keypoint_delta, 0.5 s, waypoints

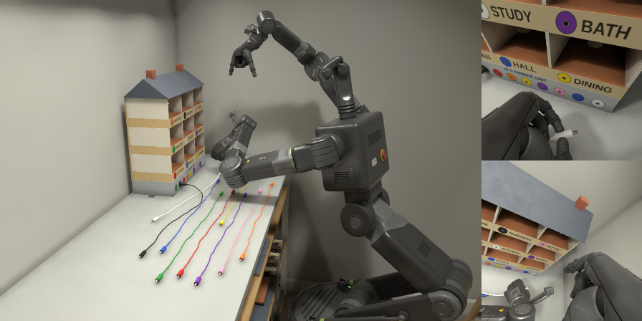R 5 155 1686, 0 100 0, -82 0 57, 72, tips 15 -12 123, 15 106 124, 6 44 74, -10 40 66, -21 39 60. L -94 542 1776, -9 83 55, 89 -19 42, 0, tips 18 -36 106, 19 -56 108, 7 -45 62, -10 -42 56, -22 -41 51. Base. Camera 602, 0 30 95, 100 1 0

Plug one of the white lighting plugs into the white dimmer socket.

R500500500500500500500500500t500500500i500500500m500500500r500500500l500500501 L512497542448491504459500482t502481488i504518487m500499501r500499499l500499499 B500500500
